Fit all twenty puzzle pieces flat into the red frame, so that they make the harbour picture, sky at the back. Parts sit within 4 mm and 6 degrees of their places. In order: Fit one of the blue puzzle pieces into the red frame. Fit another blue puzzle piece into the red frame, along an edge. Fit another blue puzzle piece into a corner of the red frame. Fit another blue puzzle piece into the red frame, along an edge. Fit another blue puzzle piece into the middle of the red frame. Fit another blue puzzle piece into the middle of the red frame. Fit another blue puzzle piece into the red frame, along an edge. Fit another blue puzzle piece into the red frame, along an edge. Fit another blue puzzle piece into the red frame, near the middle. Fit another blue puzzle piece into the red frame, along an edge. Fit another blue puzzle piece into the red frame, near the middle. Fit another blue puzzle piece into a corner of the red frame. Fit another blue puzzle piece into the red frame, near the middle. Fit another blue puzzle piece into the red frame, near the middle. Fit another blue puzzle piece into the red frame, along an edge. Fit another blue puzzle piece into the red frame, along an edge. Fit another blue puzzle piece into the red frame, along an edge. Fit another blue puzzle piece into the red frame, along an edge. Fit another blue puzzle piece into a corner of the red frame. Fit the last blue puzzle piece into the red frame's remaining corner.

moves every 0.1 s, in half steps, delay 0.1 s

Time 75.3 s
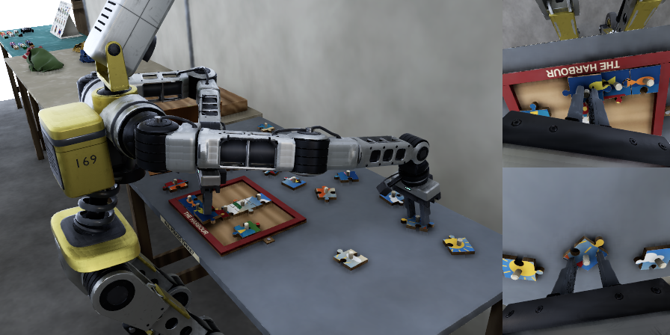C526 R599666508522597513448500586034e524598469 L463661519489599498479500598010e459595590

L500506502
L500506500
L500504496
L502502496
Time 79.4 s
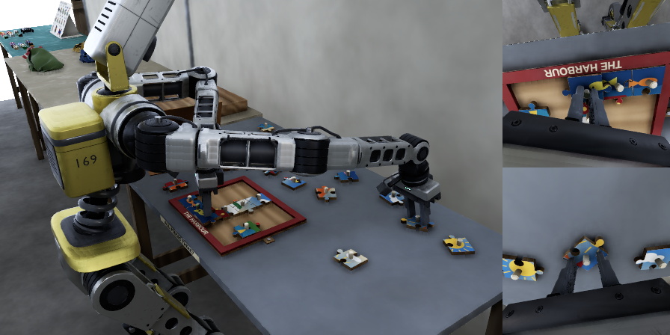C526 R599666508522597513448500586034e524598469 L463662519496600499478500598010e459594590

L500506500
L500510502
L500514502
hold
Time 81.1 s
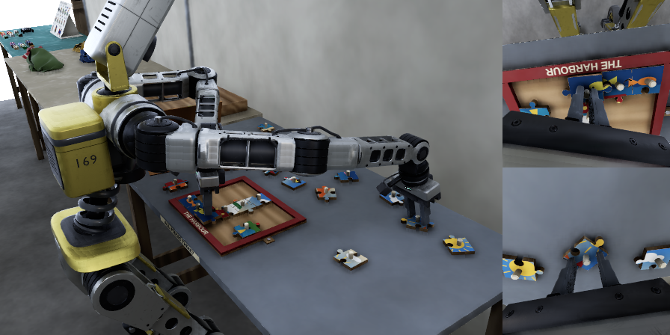C526 R599665508522597513448500586034e524598469 L464662519494600499477499597010e459594590

L502504502500500494500
L498504502
hold
L496502500
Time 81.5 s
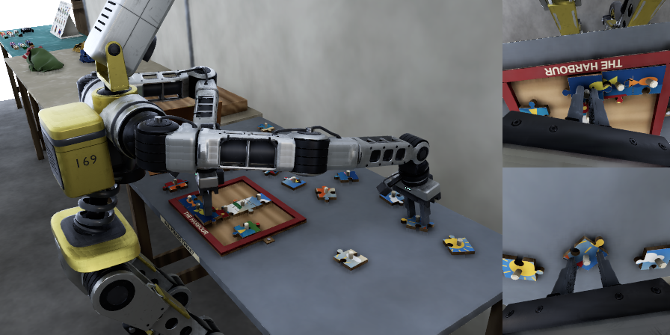C526 R599665508522597513448500586034e524598469 L464662519497600499477500597010e459594590

hold
L498500498
L500500496
L502500494
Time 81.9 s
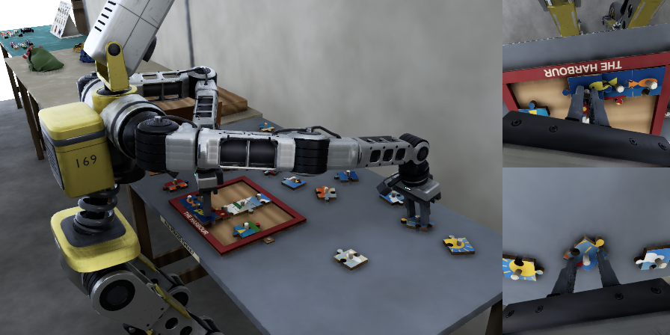C526 R599666508522597513448500586034e524598469 L463662519497600500477500597010e459594590

L502502496
L502502500
L502502502
L502500504
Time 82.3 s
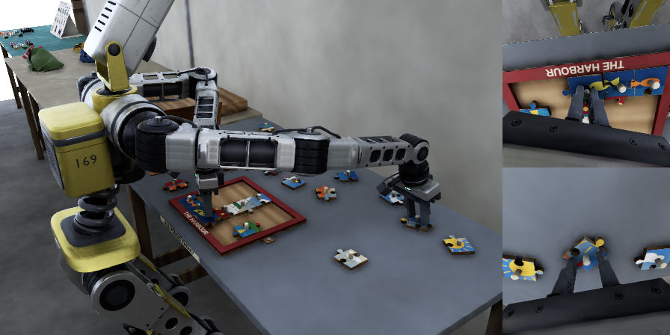C526 R599666508522597513448500586034e524598469 L464663519497600499477500597010e459595589

hold
L498504502
L498506500
L498510500
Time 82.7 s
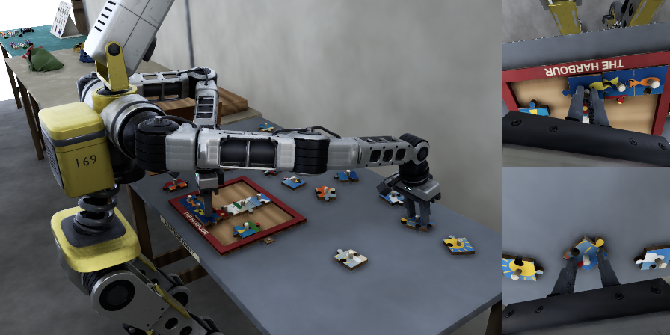C526 R599665508522597513448500586034e524598469 L464663519497600499477500597010e459595590

L498514500
hold
hold
L498506502
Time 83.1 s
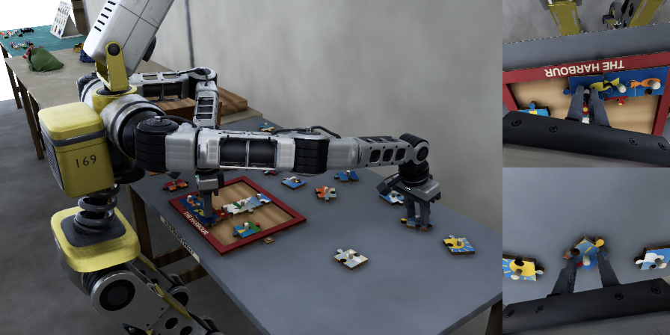C526 R599665508522597513448500586034e524598469 L464663519497600500477499597011e459595589

L498502502
L498500502498498502500
L500498500498496502500
L500498500500494504500e500496502
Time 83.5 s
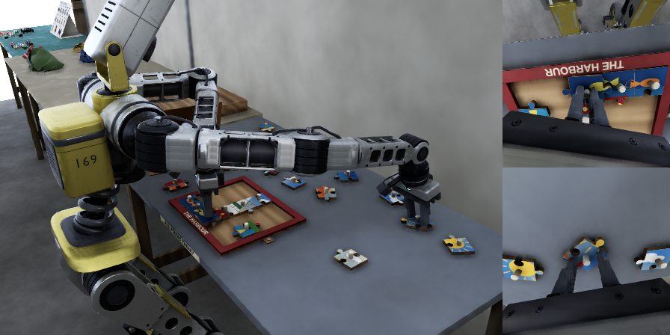C526 R599666508522597513448500586034e524598469 L464663519496600499476500597010e459595590

L500498500500494504500e500496502
R500500500 L500494500e500496502
L502492500e500496502
Le500498500
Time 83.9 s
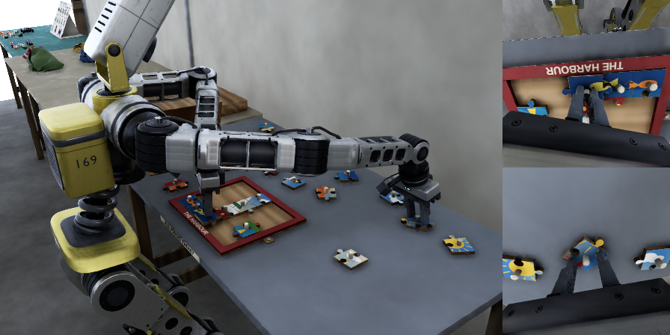C526 R599666508522597513448500586034e524598469 L464662519494600498473500596010e459594590

hold
hold
hold
L496502500
L494506500500502502500
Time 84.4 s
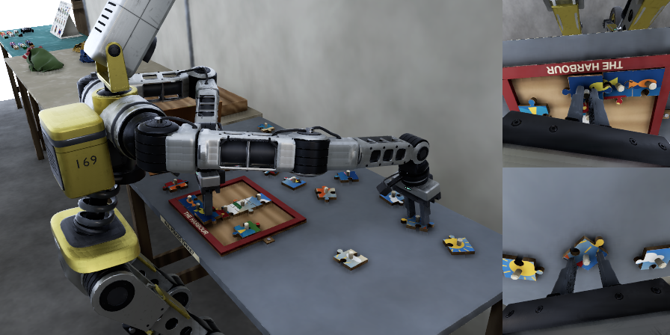C526 R599665508522597513448500586034e524598469 L464662519494600498473500596010e459594590

hold
L500502498
hold
L502502498
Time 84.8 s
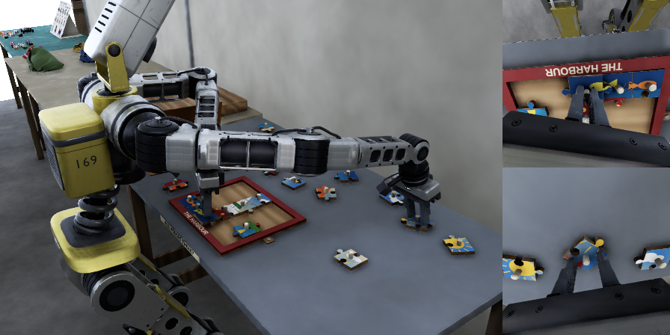C526 R599665508522597513448500586034e524598469 L463662519493600498474500597010e459595590

L504502500
hold
L502502502
L502502504
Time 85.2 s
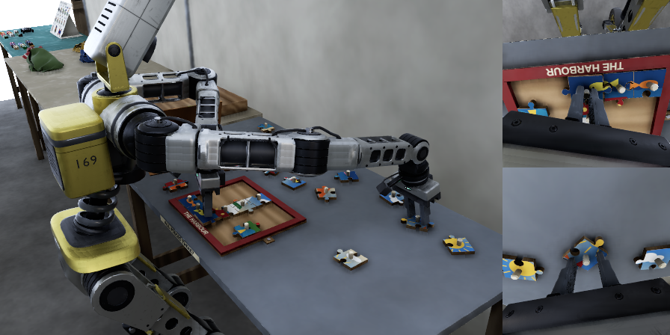C526 R599665508522597513448500586034e524598469 L464662519493600498474500597010e459595590

L500502504
L496502502
hold
L496502500
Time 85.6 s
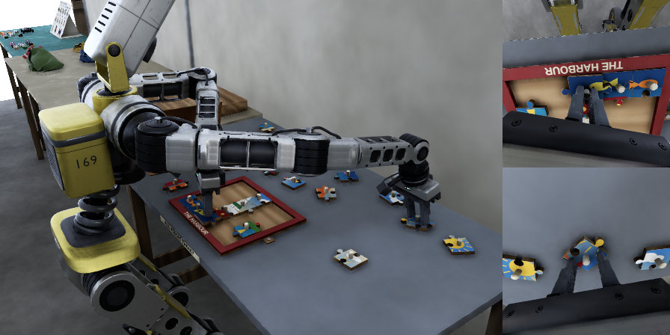C526 R599665508522597513448500586034e524598469 L464663519494600499474500597010e459595590

L498504498
L500506496
L500510496
L498512498
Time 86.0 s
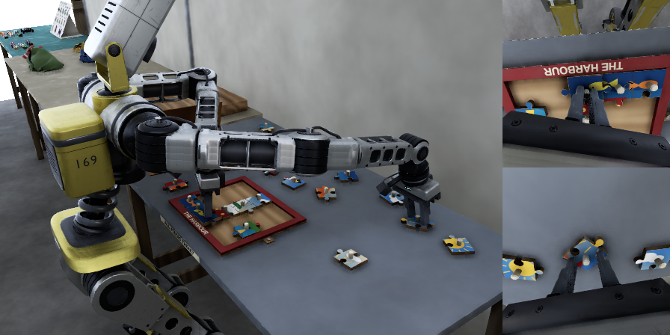C526 R599665508522597513448500586034e524598469 L464663519494600499474500597010e459595590

hold
hold
hold
R500500500500500500466 L498502500500500500524
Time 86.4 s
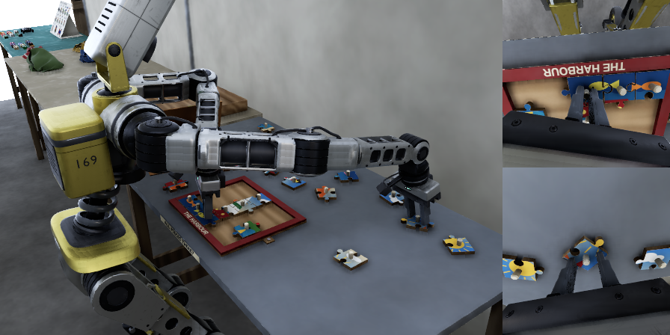C526 R599666508522597513448500586034e524598469 L464665519494600499474500597010e459596590

hold
hold
hold
R500486500500502500500 L502484500498512502500
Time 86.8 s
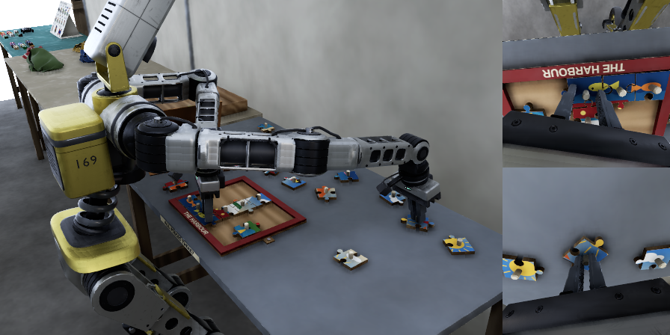C526 R599665508522597513448500586010e524598469 L463665519494600499474500597034e459596590

R500458500500506500500 L502454502498532502500
R483442507500508500500 L513442519500550504500
R455448517500510502500 L531452548502564506500
R434460525500512502500 L545466573502570506500
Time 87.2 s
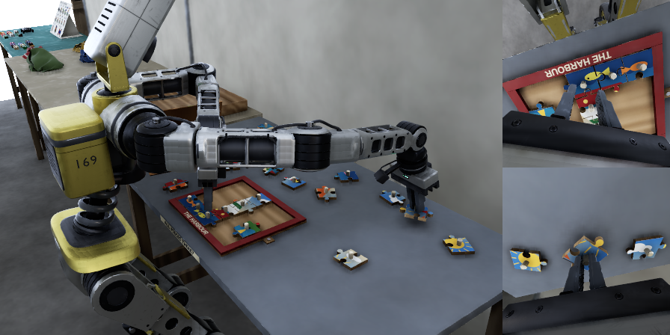C526 R597657509523597512452500588010e524594465 L465656522491600500502500600034e458592591

R413474534500514500500e495462452 L556480590502580506500
R397488541500516500500 L563492603504588506500
R389498542500518502500 L568498611506592506500
R387500544500518502500 L570500613506594506500e478484530
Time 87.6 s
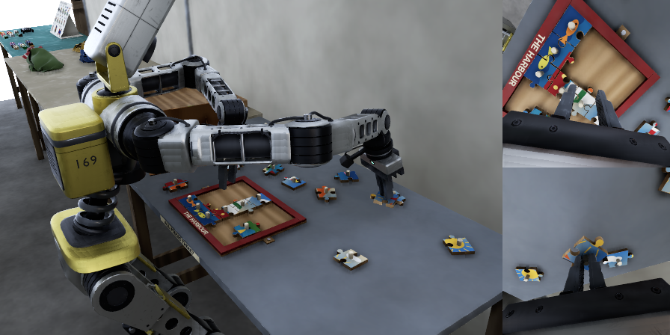C526 R577652517525596510462500593010e523586454 L478652542489599508559500581034e454589601

R387502544500516502500 L570502611506594504500e478482528
R387500544500516502500 L570500611508594503500
R386500546500516502500 L570502611508594501500
R388502546500516502500 L570504611508592501500
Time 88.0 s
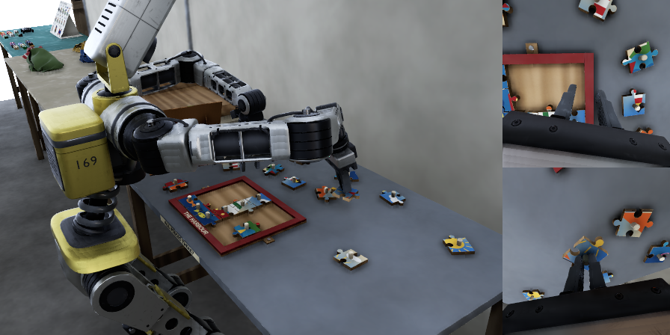C526 R553652527525597507475500597010e523583454 L494652567495598519597500524034e449586607

R389502544500518502500e504488550 L567512605508588499500
R389500544500518500500e501482562 L559520593508582497500
R389500544500516500500e501490566 L543526565506564496500
R389502542500516502500e496498578 L527530540504544498500
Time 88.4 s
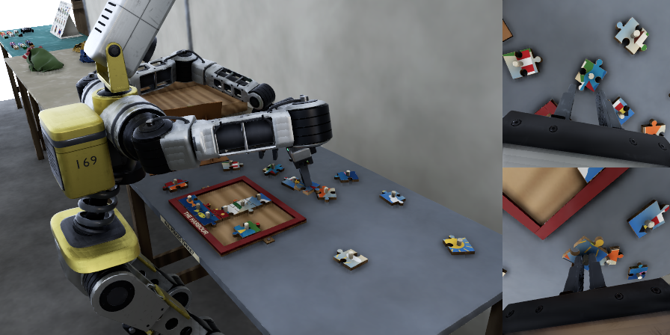C526 R529652537526596504487500599010e523580464 L507655588509597523593500463034e444587613

R389502544500518502500 L515520517502522498500
R389502544500518500500 L504510504
R395506540500516500500 L500500500500502498500
R405512535500514502500
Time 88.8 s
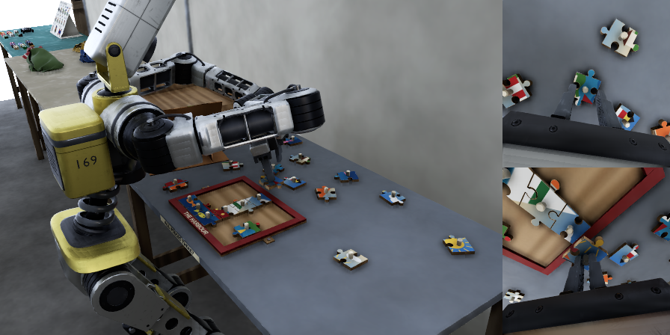C526 R504652547526596500500500600010e522580482 L510658592513597522587500450034e443589614

R430518527500512502500
R457522519500508500500
R479530509
R494538502
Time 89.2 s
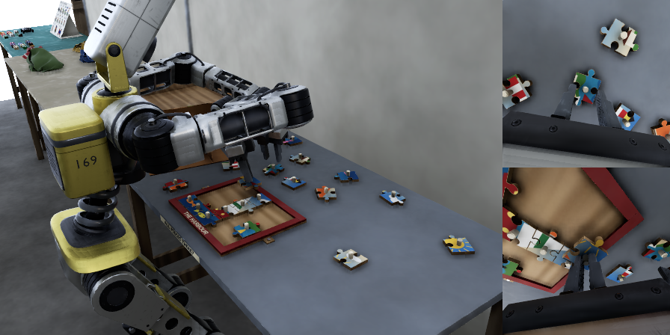C526 R491656552526597498507500600010e518583497 L510658591513597522586500450034e442589615

R500528500
hold
hold
hold
R502502500 L500516500
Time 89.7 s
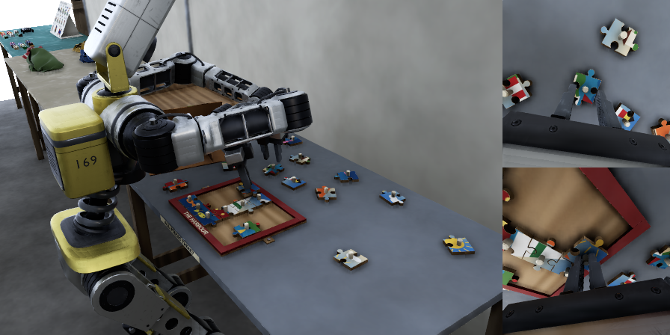C526 R491661552526597498507500600010e518586498 L510658591513597522586500450034e442589615

R502504498 L502532502
R502510498 L502532502
R500512500 L500522500
R500512500 L500514500
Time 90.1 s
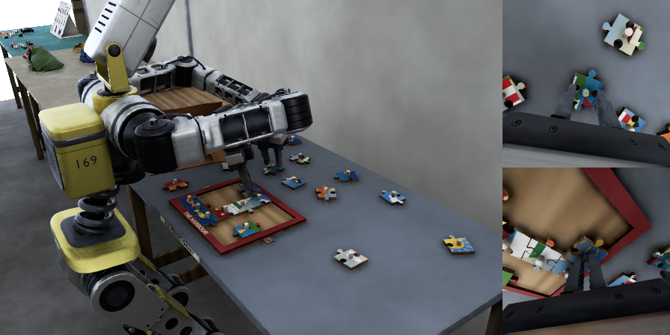C526 R491662552526597498507500600010e518587498 L510663592513597522586500450034e443591614

R500510500e498500504 L500508500
R500506500 Le502494498
R500502500
hold
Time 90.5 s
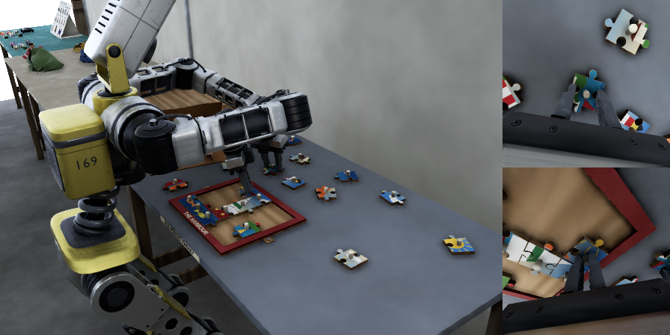C526 R491664552526597498507500600010e517587498 L510665592513597522586500450034e443592614

hold
R500500500500500500524 L500500500500500500466
L500500500
hold
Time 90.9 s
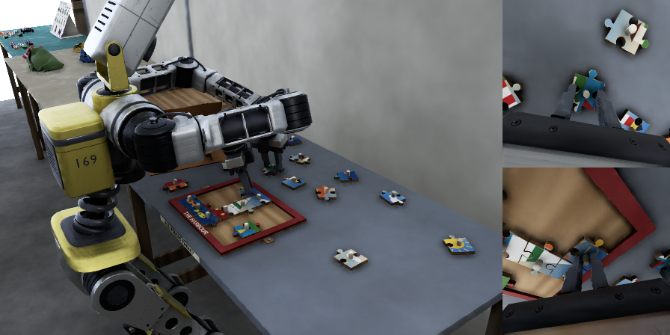C526 R491664552526597498507500600030e517587499 L510665592513597522586500450026e443592614

hold
R500496500
R500470498502500502500
R507444490502500506500 L500496500500502500500
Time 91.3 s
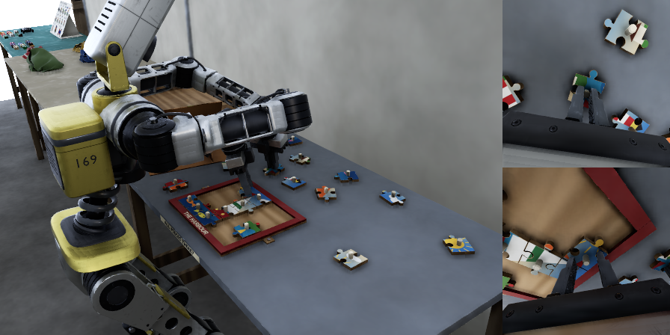C526 R491664552526597498507500600034e517586498 L510665592513597522586500450010e443592614

R533442460499500508500 L500472500500516500500
R558456424499500508500 L499446492500534500500
R571476403499500508500 L487440457500554500500
R578492397499500508500 L474448418500568502500
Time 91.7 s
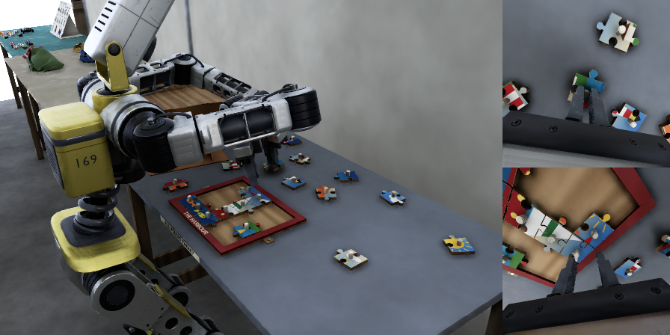C526 R498653543521598499507500600034e522581484 L510659591516597520579500439010e441589616

R578500397499500510500 L466470395500574500500
R578500397501500510500 L462490385500574500500e509486491
R578500397499502508500e474506368 L460498383500574500500
R580500396499502508500e463506379 L461500381500574502500
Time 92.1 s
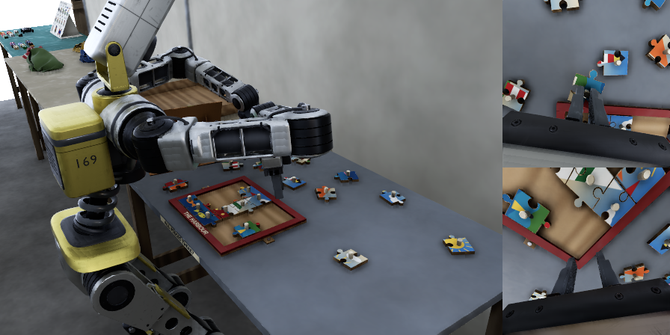C526 R514652521514599500507499600034e522582452 L503652570524596510537500407010e441584616

R580500398499500508500 L460500383500574502500
R578500395499500508500 L461500381498574500500
R578502397499500508500 L458502383498574500500
R577504399499500508500 L460502385498572500500
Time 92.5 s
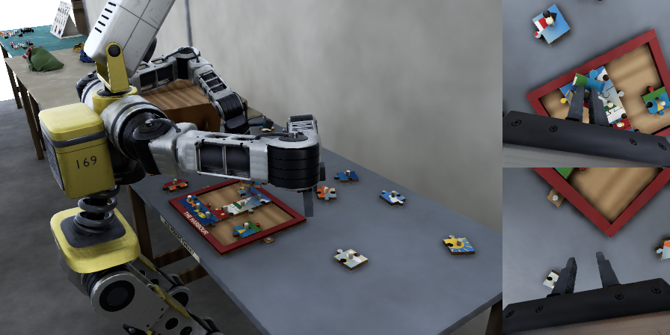C526 R531652498507600500508499600034e513585428 L494652544526597496481501402010e447584609

R573512405499500508500 L464506391500568500500
R564522416499500508500 L467512401500562500500
R546528441 L475518428500548502500
R527528466500498502500 L483524457498532502500
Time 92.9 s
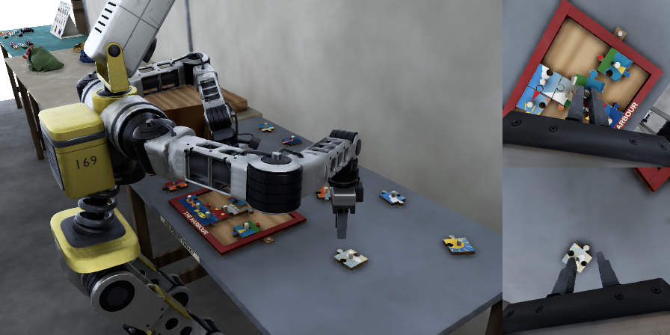C526 R546655477501600501508499600034e505588418 L485654521520597484435501424010e455586598

R511518485 L493532481498514500500
L498536494
L500524500500500500500
L500508500
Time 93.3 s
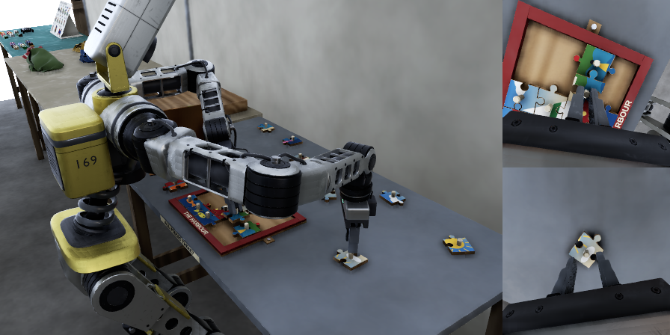C526 R550659472500600501507499600034e505589417 L483660515517597481425500434010e458591594

hold
hold
R500516500 L500500502
R500532500 L500500504
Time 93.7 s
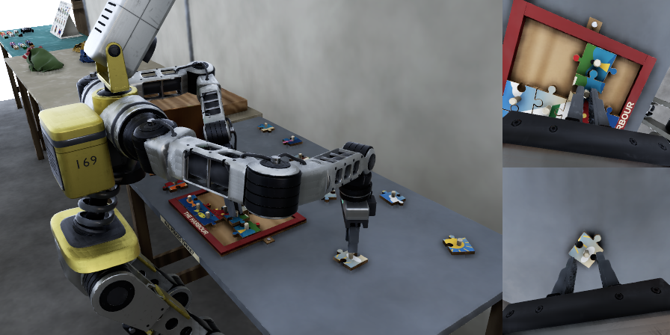C526 R550659472500600501507499600034e505589417 L483661515517597481425500434010e458591593

R500534500498500500500 L502502504
R500524500e504498506 L502504502
R502514500e502496504 L500504502
R502508500e500496504 L498502502
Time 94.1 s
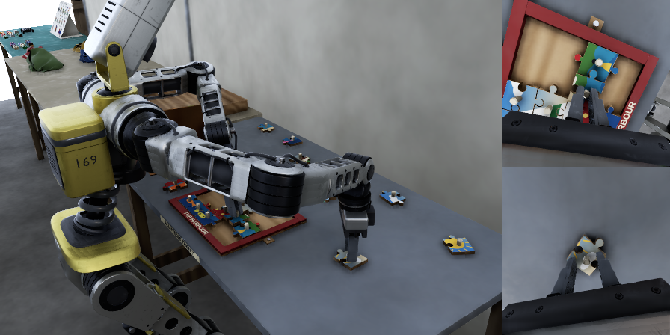C526 R550665472500600500507500600034e506590418 L483662515517597481425500434010e457591594

L496502500
L498500498
L500500498
L502502498
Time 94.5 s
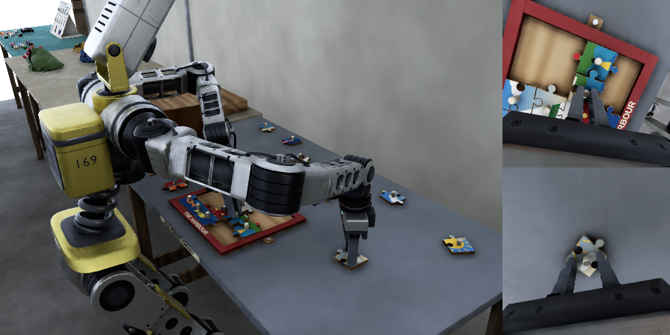C526 R550666472500600500507500600034e506589419 L483662515517597481425500434010e457591594

L502504500
L500506502
L500510502
L500510500
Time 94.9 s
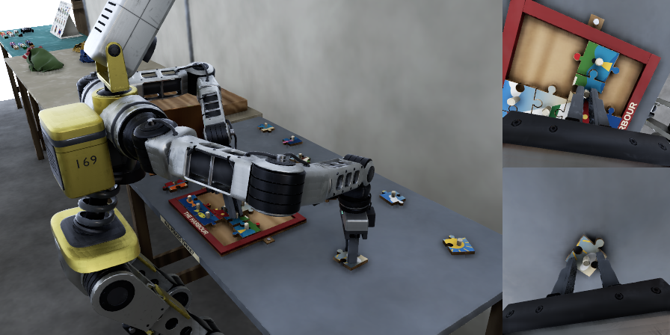C526 R550666472500600500507500600034e506589419 L483663515517597481425500434010e457592594

L500506498
hold
hold
R500500500500500500466 L500500500500500500524
L500496500500498500500
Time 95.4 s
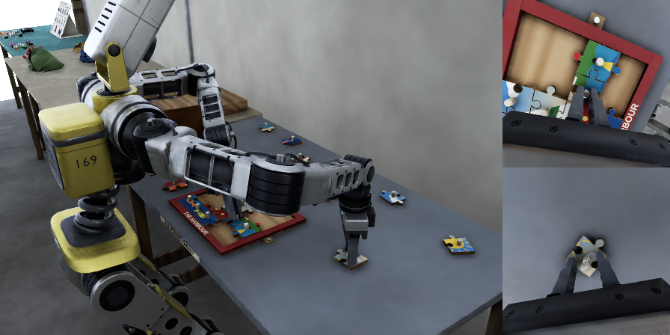C526 R550666472500600500507500600034e506589419 L483664515517597481425500434010e458593594

L500472502500488500500
R500496500502498500500 L505448508500474500500e498464504
R500470502502480500500 L523446542500460500500
R493442508500456500500 L540456579500450500500
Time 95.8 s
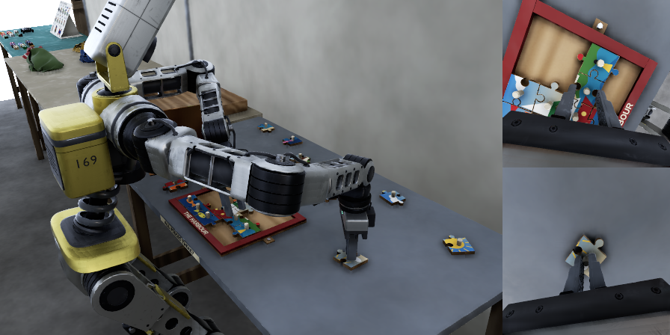C526 R550665472500600500506500600010e506589419 L483658516519597483432500427034e457589594

R465436538498432500500 L551474600500446500500
R437448568500414500500 L556490606500444500500
R420470584500406500500 L558498609500444500500
R411490592500406500500e531486542 L556502610500444500500
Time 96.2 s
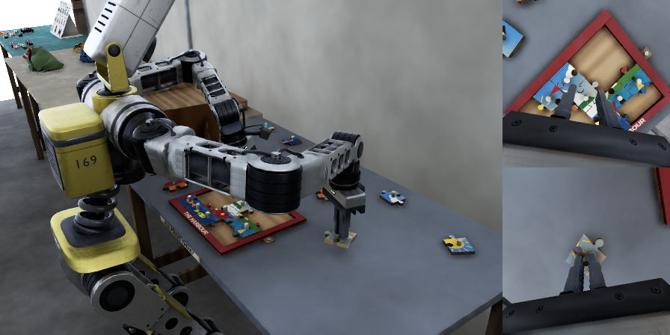C526 R543653480500600500460500592010e506587419 L494652536524597491465500406034e451585604

R409500596500406502500e540482559 L556502610500446500500
R409500596500406502500e543482571 L556500608500446500500
R409500596500408502500e544486583 L556500608502444500500
R409500596502408500500e541488597 L556500608502444500500
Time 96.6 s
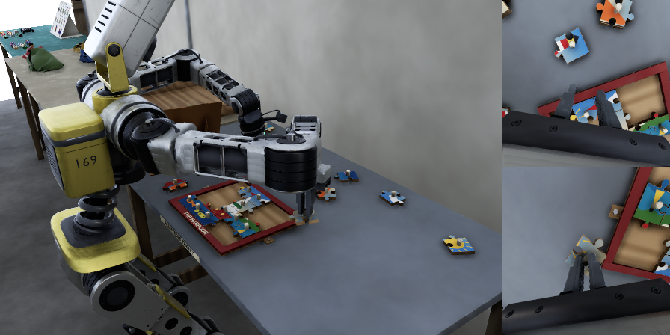C526 R524652500500600499409500542010e514584430 L507652559526597501506499400034e445586611

R409502596502406500500e536486607 L556500608500446500500
R411500594500406502500 L554500606500446500500
R411500596500406502500 L556500606502446498500
R409500596502408500500 L556504606502446498500e522508476
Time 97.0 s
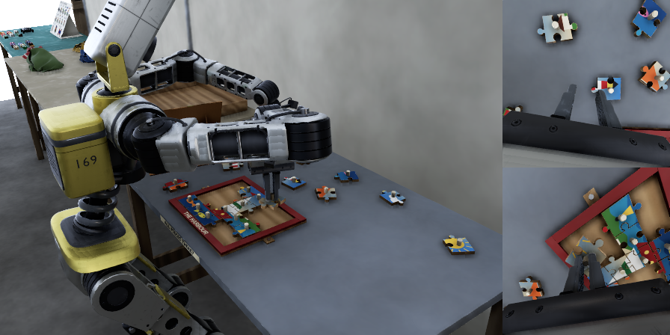C526 R504652521500600499404500473010e522581454 L519652583522597511547500412034e445587612

R409500596502408500500 L551512598500448500500
R411502594502408502500 L546520586500454500500
R417508590500412502500e471504622 L534528561502466498500
R426512581502422500500 L520528534502478498500
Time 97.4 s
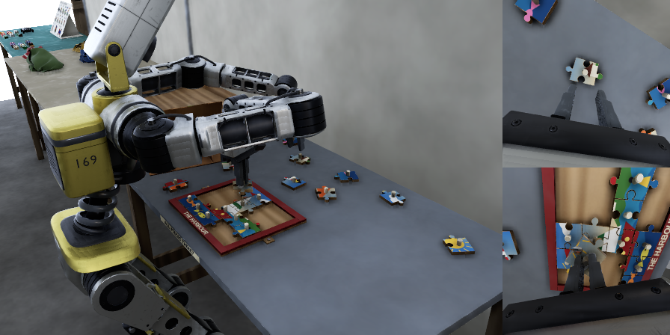C526 R485652542500600499445500417010e522582483 L530655605516597519577500436034e451591604

R446518558502440500500 L509516513502490498500
R467524536502460500500
R487534515500480500500 L502500498
R496538506 L500500500500500500500
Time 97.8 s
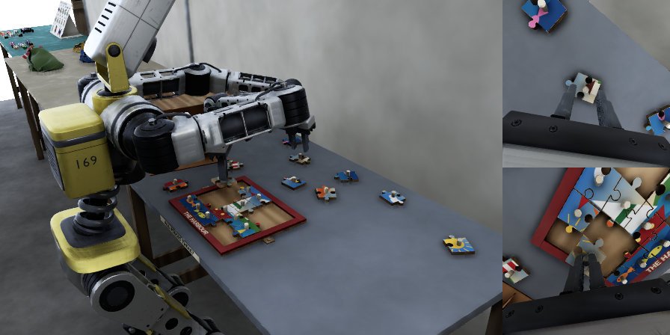C526 R472656556500600500488500401010e516584501 L533658609514597521583500444034e454594600

R500524500
R502508500
hold
hold
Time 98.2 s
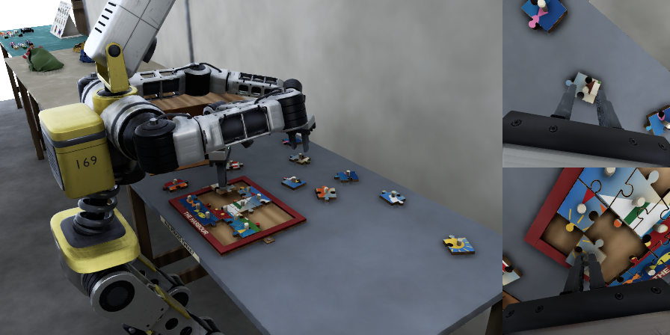C526 R472661556500600500491500400010e515587502 L533658609514597521583500444034e454594600

R500502498 L502516500
R500504498 L502530502
R500508498 L502532502
R500512500 L500524500
